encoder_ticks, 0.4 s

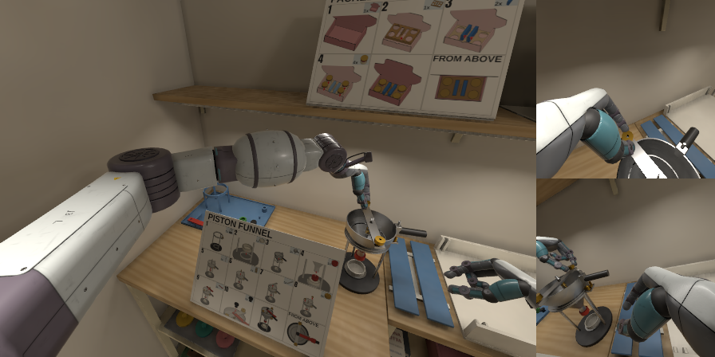R joints 58 100 -80 119 17 1 125, 518 -446 175, 27 71 -65, 93 -36 0, 10, tips 21 37 153, 23 80 154, 8 54 93. L joints 95 15 -89 83 74 -46 57, 733 -254 266, -21 -41 -89, -90 43 1, 9, tips 22 -37 153, 24 -76 154, 9 -55 80. Torso joints 553. Base. Camera 139 9 695, 85 9 -52, 10 -99 0
2703,3182,1135,3404,2239,2058,3468,10,21,37,153,23,80,154,8,54,93,3132,2219,1039,2997,2895,1524,2692,9,22,-37,153,24,-76,154,9,-55,80,553,0,0,2048

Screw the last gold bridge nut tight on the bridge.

2704,3182,1135,3404,2239,2059,3468,10,21,36,153,23,80,154,8,54,93,3086,2159,1130,2813,3217,1427,2126,0,20,-46,151,25,-67,152,9,-56,79,553,0,0,2048
